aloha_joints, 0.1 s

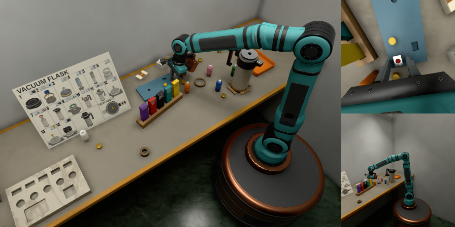R joints -35 3 113 12 58 115, 541 382 30, -2 20 -98, 100 7 0, 40. Camera -294 839 1017, 53 -28 -80, -46 -89 1
[-0.608, 0.049, 1.977, 0.211, 1.019, 2.005, 0.37]

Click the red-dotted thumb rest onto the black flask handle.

[-0.606, 0.047, 1.979, 0.216, 1.014, 1.999, 0.00]
